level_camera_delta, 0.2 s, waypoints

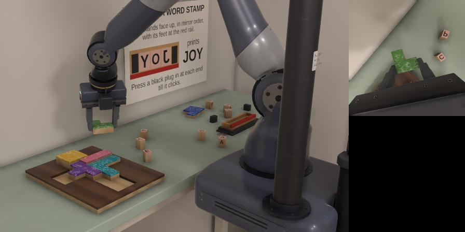R -187 415 1144, -10 95 30, 95 0 32, 54. Camera 496, 0 32 95, 100 -1 0

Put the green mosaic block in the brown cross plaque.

R483501452500529500494
